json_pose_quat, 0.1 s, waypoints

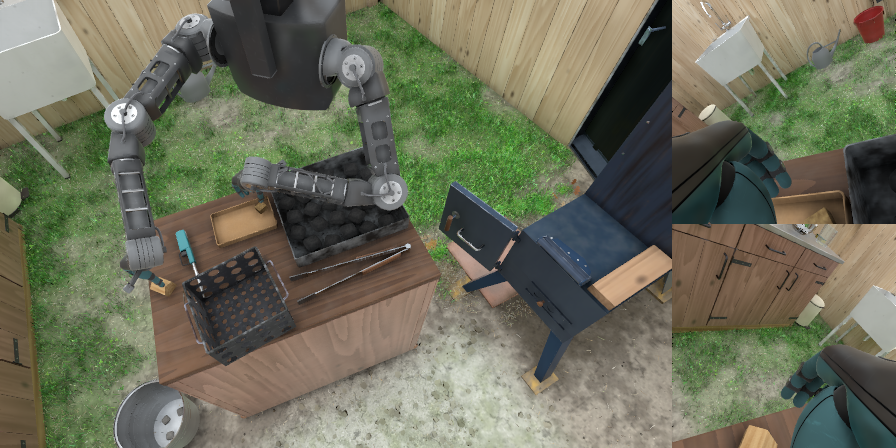R 650 -178 914, 1 1 -100, -7 -100 -1, 78, tips 15 0 124, 21 93 126, 4 93 125, -12 94 122. L 290 -26 913, 1 0 -100, 36 93 0, 42, tips 15 -18 124, 21 -75 125, 4 -75 125, -12 -76 122. Base. Camera 844 560 1870, -47 -26 -84, -37 92 -8
{"right": {"position": [0.650, -0.178, 0.914], "rotation": [0.004, -0.999, 0.033, -0.005], "gripper": 0.078, "thumb": [0.015, 0.000, 0.124], "index": [0.021, 0.093, 0.126], "middle": [0.004, 0.093, 0.125], "ring": [-0.012, 0.094, 0.122]}, "left": {"position": [0.290, -0.026, 0.913], "rotation": [0.003, 0.185, 0.983, 0.001], "gripper": 0.042, "thumb": [0.015, -0.018, 0.124], "index": [0.021, -0.075, 0.125], "middle": [0.004, -0.075, 0.125], "ring": [-0.012, -0.076, 0.122]}, "base": [0.000, 0.000, 0.000]}

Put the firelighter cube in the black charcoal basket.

{"right": {"position": [0.646, -0.178, 0.884], "rotation": [0.004, -0.999, 0.032, -0.002], "ring": [-0.013, 0.095, 0.122]}, "left": {"position": [0.287, -0.023, 0.882], "index": [0.021, -0.076, 0.125]}, "base": [0.000, 0.000, 0.001]}
